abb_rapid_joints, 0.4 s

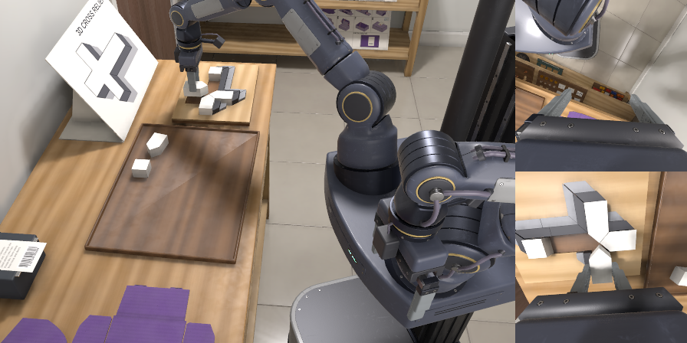R joints 44 39 -9 64 -7 62 -28, 397 -638 79, 0 0 -100, 34 94 0, 38. L joints -34 -26 -17 120 -27 92 20, 230 278 296, 0 0 -100, 0 100 0, 110. Torso joints 463. Base. Camera 534 646 930, -18 -70 -69, -97 26 -1
T_ROB_R: MoveAbsJ [44.5,39.3,-9.4,63.5,-7.3,62.2,-28.4], vmax, fine, tool0;
T_ROB_R: g_MoveTo 38.3;
T_ROB_L: MoveAbsJ [-34.1,-26.3,-17.3,120.3,-26.5,91.8,19.7], vmax, fine, tool0;
T_ROB_L: g_MoveTo 110.0;
Set_torso [463.2];
Set_base [0.0,0.0,0.0];

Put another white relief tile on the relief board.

T_ROB_R: MoveAbsJ [45.1,41.4,-9.3,64.4,-7.1,59.0,-28.5], vmax, fine, tool0;
T_ROB_R: g_MoveTo 30.3;
Set_base [0.1,-0.3,0.0];
